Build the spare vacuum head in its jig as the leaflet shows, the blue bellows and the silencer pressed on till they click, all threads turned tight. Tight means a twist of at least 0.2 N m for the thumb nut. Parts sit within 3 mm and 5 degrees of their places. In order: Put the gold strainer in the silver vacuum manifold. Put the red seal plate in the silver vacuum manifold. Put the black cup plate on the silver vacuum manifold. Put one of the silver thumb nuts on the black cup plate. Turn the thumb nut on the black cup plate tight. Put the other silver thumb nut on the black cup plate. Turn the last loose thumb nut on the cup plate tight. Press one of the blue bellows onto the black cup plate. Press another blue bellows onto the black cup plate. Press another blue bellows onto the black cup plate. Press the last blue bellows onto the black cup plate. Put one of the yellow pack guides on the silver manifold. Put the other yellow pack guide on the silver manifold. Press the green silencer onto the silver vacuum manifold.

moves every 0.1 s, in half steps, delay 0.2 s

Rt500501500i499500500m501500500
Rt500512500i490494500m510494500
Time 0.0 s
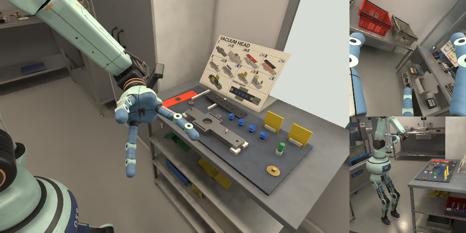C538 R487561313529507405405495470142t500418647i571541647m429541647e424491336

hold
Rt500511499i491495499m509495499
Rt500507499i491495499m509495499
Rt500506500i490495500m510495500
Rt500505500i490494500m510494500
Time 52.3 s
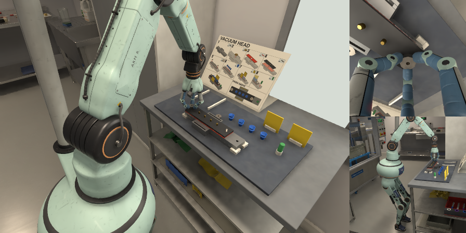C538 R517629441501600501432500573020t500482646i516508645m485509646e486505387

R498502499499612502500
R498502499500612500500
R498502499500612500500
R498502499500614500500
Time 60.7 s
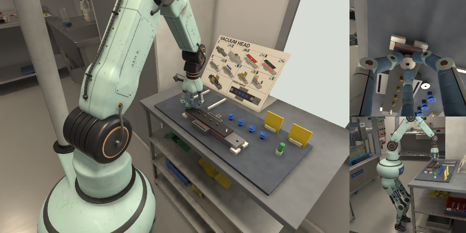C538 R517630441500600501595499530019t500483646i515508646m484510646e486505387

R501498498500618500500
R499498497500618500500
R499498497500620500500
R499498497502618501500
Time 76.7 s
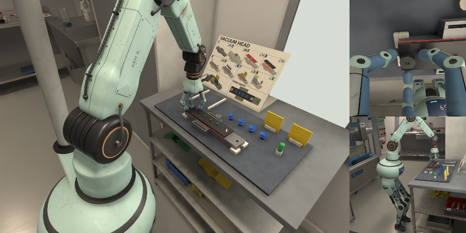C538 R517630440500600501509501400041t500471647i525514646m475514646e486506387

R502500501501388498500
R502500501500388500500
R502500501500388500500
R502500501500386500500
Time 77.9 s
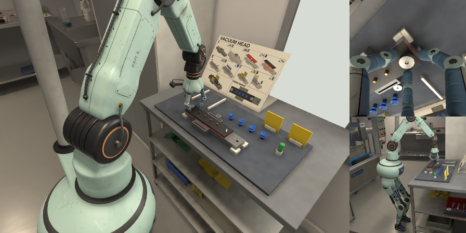C538 R517630441500600501548499588041t500471647i525514646m475514646e486506387

R497500501500386500500
R498500499500386500500
R498500499500386500500
R497500498500386500500
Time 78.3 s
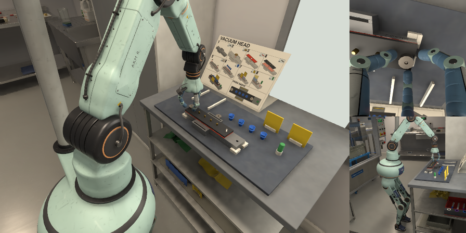C538 R517630441500600501456499590041t500471647i525514646m475514646e486506387

R497500498501388498500
R499500497501388498500
R499500497500388500500
R499500497500388500500
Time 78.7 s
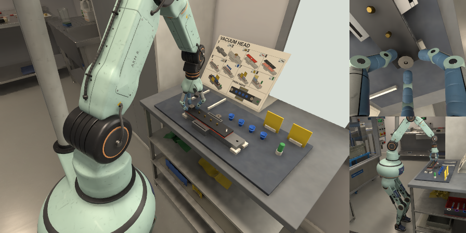C538 R516630441500600501404500527041t500471647i525514646m475514646e486506387

R501500498500406500500
R502500497500428500500t500505500i496498500m504498500
R501500498500462500500
Rt500505500m504498500
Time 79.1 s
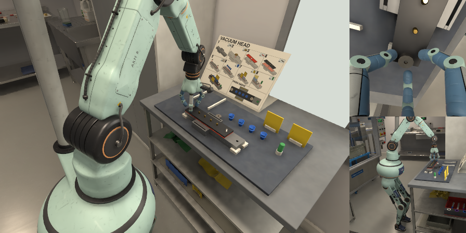C538 R516630440500600501412500453041t500472647i525514646m475514646e486505387

R500500500500498500500t500505500i496498500m504497500
Rt500503500i496498500m504497500
Rt500500499i496498500m504498500
Ri496497500m504498500
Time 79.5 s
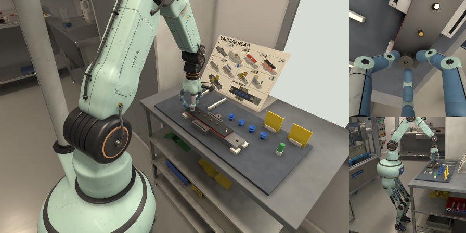C538 R516630440500600501417500444031t500477647i521512646m479512646e486505387

Ri496497500m504498500
Ri496497500m504498500
Rt500499500i496498500m504497500
Rt500503499i496498498m504497498
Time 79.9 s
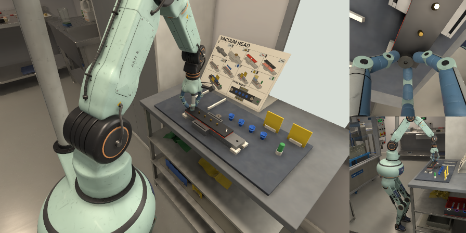C538 R516630440500600501417500444024t500476646i516509647m485509647e486505387

Rt500511496i486492492m514492492
Rt500519492i478487485m522487485
Rt500515494i483489489m518490489
hold
Rm517489489
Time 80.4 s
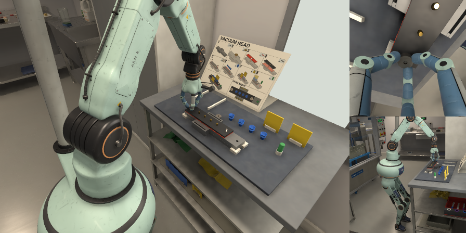C538 R516630440500600501417500444019t500478646i513508646m487508646e486505387

Ri483489489m518489488
Rt500515493m518488488
Rm519488488
Ri482488488m519488487
Rt500516493i481488488
R500498500500518500500t500516492i481488487m520487486
R499498502500550500500t500517492i480487487
R499498502500580500500i480488486m520486486
R501498503500600500500i479488486
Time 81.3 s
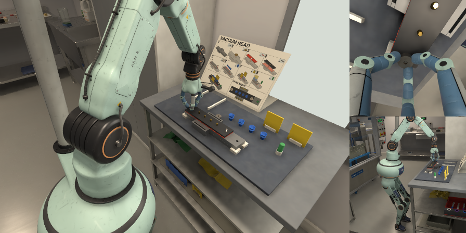C538 R516630440500600501417500445019t500478646i513508646m487508646e486505387

R501498503500610500500t500519490i477486483m522484483
R501498503500614500500
R502498504499616502500i477486484
R502498504499614502500
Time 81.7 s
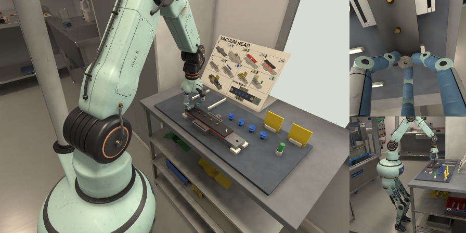C538 R516630441500600501400500505018t500478646i513508646m488509646e486505387

R503498502500616500500
R504498500500616500500
R504498500500616500500
R503498499500616500500
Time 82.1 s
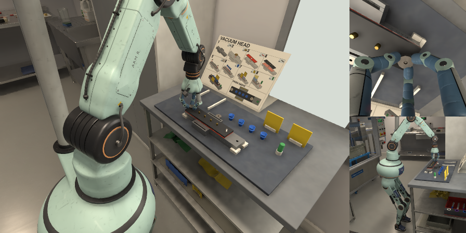C538 R517630441500600500447500585018t500478645i513508645m488509645e486506388

R504498498500616500500
R504498498502614501500
R504498498502616501500
R502498497500616500500i477487484m521483484
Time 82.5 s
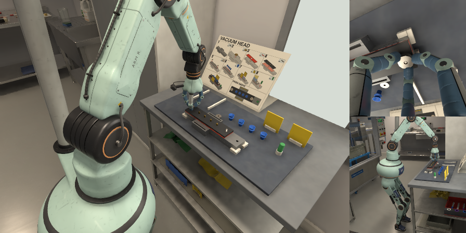C538 R518630441500600500530500595018t500479645i513508645m488509645e487506388

R502498497500614500500
R500498496500616500500
R500498496500616500500
R498498496500616500500
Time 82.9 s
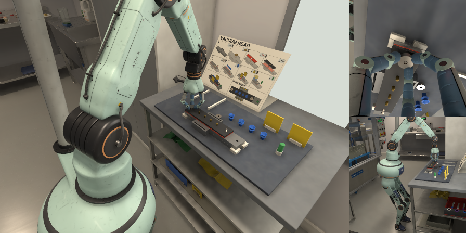C538 R518630441500600501592499539018t500478645i513508645m488509645e487506388

R498498496500606500500t500520490i476488484m519482485
R499498497500584500500
R498498499500558500500i474490484m516480485
R498498499500526500500
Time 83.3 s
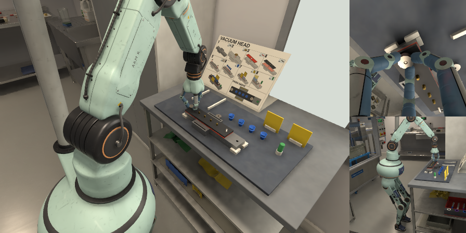C538 R518630440500600501594500466018t500478645i514506645m490510645e487506387

Ri473492483m515478485
hold
Ri473493483m514477485
hold
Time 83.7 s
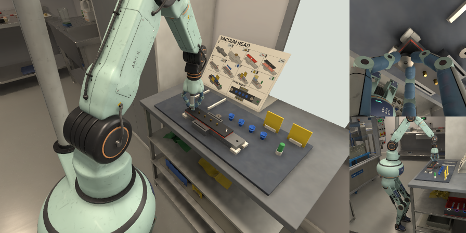C538 R518630440500600501577500437018t500478645i515505646m491511645e487506387

hold
R500496500i473493483m513476485
hold
R498496499
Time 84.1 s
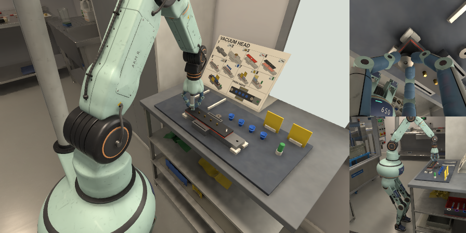C538 R518630440500600501578500437018t500478645i514506645m491510645e487506387

Rt501520490i474492484m513475485
hold
R498496499500506500500
R498496499500522500500
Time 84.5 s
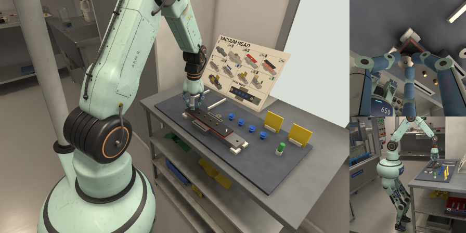C538 R518630440500600501578500437018t500478645i513507645m490510645e487506387

R498496499500538500500
R498496499500548500500t501521489i474492484m513474485
R498496499500546500500
R498496499500528500500
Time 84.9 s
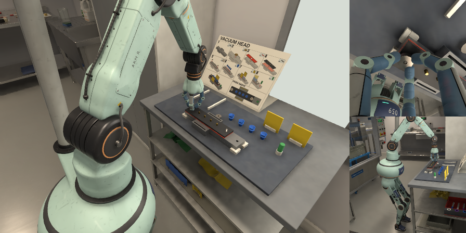C538 R518630440500600501568500427018t500478646i513508645m490510645e487506387

hold
R498496499500504500500t501521490m512473485
hold
Rt501521489i475493485
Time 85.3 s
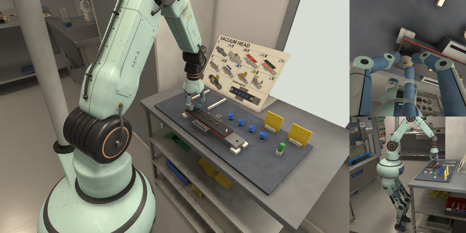C538 R518630440500600501552500415018t500478646i513508645m490509645e487506387

R499496502500504500500
R497498501500516500500
R497498501502528501500
R498496499502534501500
R498496499500534500500
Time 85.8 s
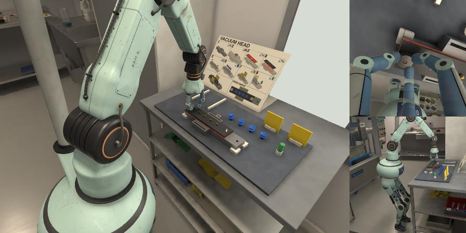C538 R518630439500600501546500411018t500478646i513508645m490509645e487506387

R497498501500522500500
R499498502500510500500
hold
Rt501522488m511474485
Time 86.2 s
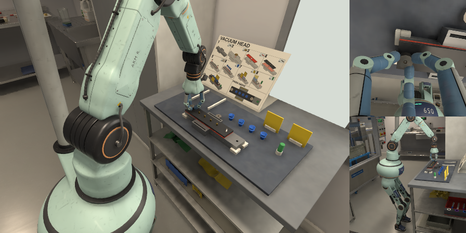C538 R517630439500600501530501405018t500477646i513508646m490509645e486505387

Rt501517492i481492489m511481489
Rt500506498i493498497m504494497
Rt500499500i501501500m499500500
Rt500497500i502502500m497501500
R500498500t500495500i503503500m495501500
Rt500492500i509507500m486504500
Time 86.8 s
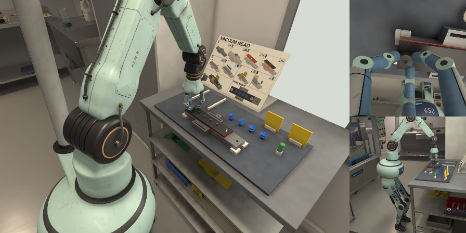C538 R517630439500600501529501404021t500476646i515508646m490511645e486505387

Rt500495500i508506500m484504500
Rt500500501m489503501
Ri503501501m496501501
R500494500m500499501
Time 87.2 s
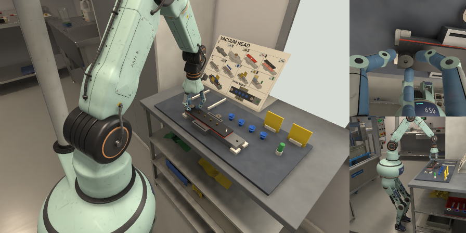C538 R517630440500600501528501404038t500469646i522513646m479514646e486505386

R500488500t500501500
R500480500
R503476499500496500500t500502499i498499499m501499499
R514478499500480500500t500505498i494497498m505497498
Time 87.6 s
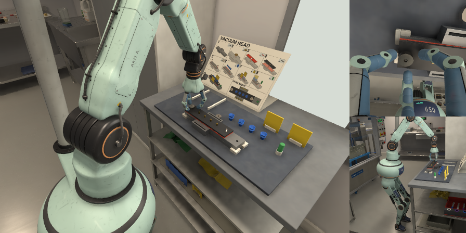C538 R517629439500600501528501404042t500471647i525514647m475514647e486505386

R530486496500462500500t500501500i499500500m501500500
R539492497500436500500t500503499i496498499m504498499
R540498495500416500500t500499501i502501501m499501501
R537500496500408500500
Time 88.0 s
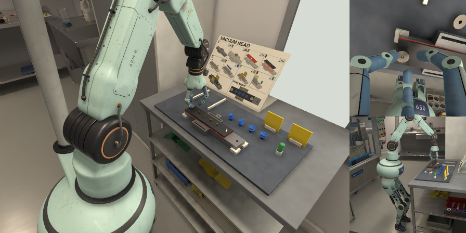C538 R521624439500600501542501409035t500475646i522513646m478513646e486503384

R534500496498408499500
R531502497498408499500
R531502497501406498500
R530504496501406498500
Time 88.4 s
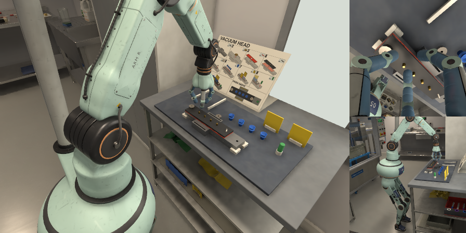C538 R529624438500600501589500454037t500474647i523513647m477513646e490505384

R528504495500408500500
R529504498500406500500
R530504496500406500500
R530504496500408500500
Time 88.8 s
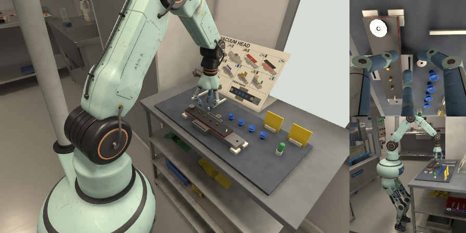C538 R535625437500600501598500522037t500474647i523513647m477513646e493507384

R530504496500408500500
R531506497501406498500
R534508496501406498500
R536510497501412498500
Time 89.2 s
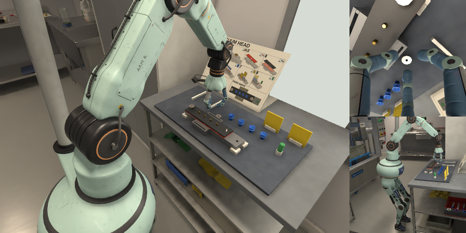C538 R541625437500600501568500574037t500474647i523513647m477513646e496510385

R534512496500420500500
R525512496498440499500
R517512498501462498500
R507506499501484498500
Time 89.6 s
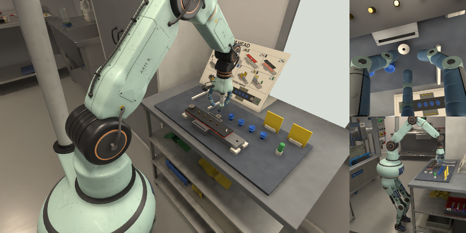C538 R549627436500600501500499600037t500474647i523513647m477513646e500513386

hold
hold
R500500500500500500500
hold
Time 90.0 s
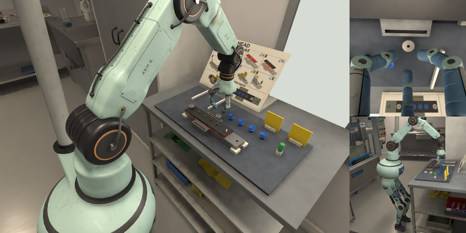C538 R551629435500600501482499598037t500474647i523513647m477513646e502514386

R500504500
R497514498
R492526498
R494534499498498499500
R498536499
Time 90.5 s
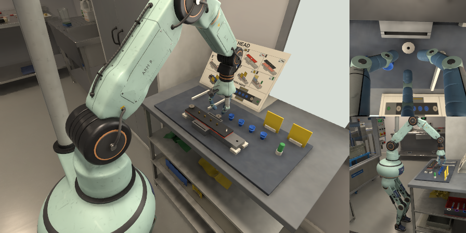C538 R551631435500600501482499598037t500474647i523513647m477513646e502515386

R500534500500500500500
R500528500
R498518499
R500510500
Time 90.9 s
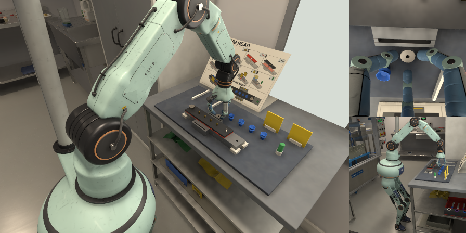C538 R550638435500600500482500598037t500474647i523513647m477513646e504518389

hold
hold
Rt500505500i495497500m504498500
hold
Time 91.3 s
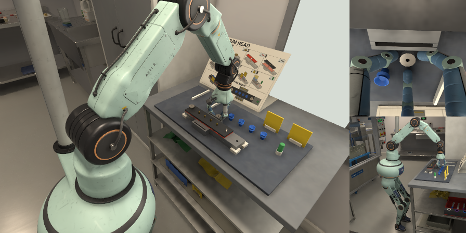C538 R550641435500600500482500598037t500474647i523513647m477513646e505519389

Rt500505500m504498500
Rt500505500i495497500m504497500
Rt500501500i499500500m504497500
Rm504497500
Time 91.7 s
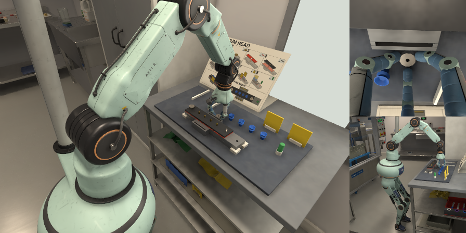C538 R550640435500600500482500598029t500478647i520511647m481511647e505519389

Rt500499499m504498500
Rm504498500
Rm504498500
Rm505497500
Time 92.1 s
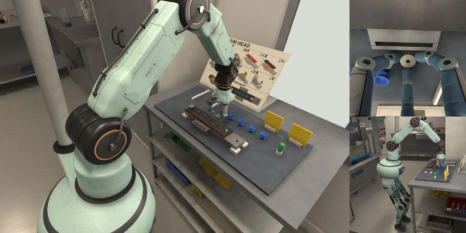C538 R550640435500600500482500598025t500479647i519512647m484509647e505519389

Rt500503499i494496497m505498497
Rt500508497i488493494m510495494
Rt500509496i487492493m510494493
Rt500511496i485492493m512493493
